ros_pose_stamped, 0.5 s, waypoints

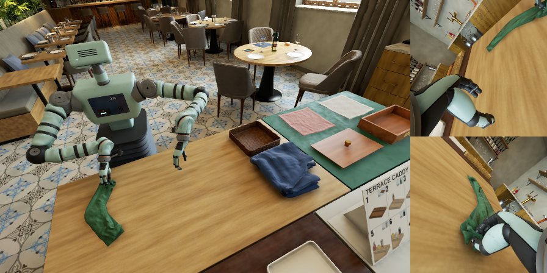R 390 -75 12, 10 -3 -99, 95 -29 10, 1, tips 13 37 100, 17 49 103, 4 51 103. L 513 330 152, 8 11 -99, -79 61 1, 48, tips 12 -9 105, 18 -70 105, 4 -70 105. Base. Camera 1218 313 853, -77 16 -62, 25 97 -6
right_pose: {position: {x: 0.3902, y: -0.0747, z: 0.0124}, orientation: {x: 0.802, y: 0.595, z: 0.031, w: 0.039}}
right_gripper: {position: 0.0009}
right_thumb: {thumb_x: 0.0133, thumb_y: 0.0368, thumb_z: 0.1002}
right_index: {index_x: 0.0167, index_y: 0.0493, index_z: 0.1031}
right_middle: {middle_x: 0.0036, middle_y: 0.0512, middle_z: 0.1025}
left_pose: {position: {x: 0.5134, y: 0.3297, z: 0.1519}, orientation: {x: -0.439, y: 0.896, z: 0.033, w: 0.061}}
left_gripper: {position: 0.0482}
left_thumb: {thumb_x: 0.0122, thumb_y: -0.0089, thumb_z: 0.1045}
left_index: {index_x: 0.0177, index_y: -0.0696, index_z: 0.1052}
left_middle: {middle_x: 0.0036, middle_y: -0.0699, middle_z: 0.1053}
base: {forward: 0.0000, left: 0.0000, turn_left: 0.000}

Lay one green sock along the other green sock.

right_pose: {position: {x: 0.3939, y: -0.0757, z: 0.0109}, orientation: {x: 0.802, y: 0.595, z: 0.031, w: 0.040}}
right_gripper: {position: 0.0000}
right_thumb: {thumb_x: 0.0171, thumb_y: 0.0619, thumb_z: 0.0865}
right_index: {index_x: 0.0163, index_y: 0.0288, index_z: 0.0945}
right_middle: {middle_x: 0.0034, middle_y: 0.0416, middle_z: 0.1000}
left_pose: {position: {x: 0.5128, y: 0.3299, z: 0.1521}, orientation: {x: -0.439, y: 0.896, z: 0.033, w: 0.061}}
left_gripper: {position: 0.0485}
left_thumb: {thumb_x: 0.0123, thumb_y: -0.0087, thumb_z: 0.1045}
left_index: {index_x: 0.0177, index_y: -0.0703, index_z: 0.1052}
left_middle: {middle_x: 0.0037, middle_y: -0.0694, middle_z: 0.1053}
base: {forward: 0.0000, left: 0.0002, turn_left: 0.000}
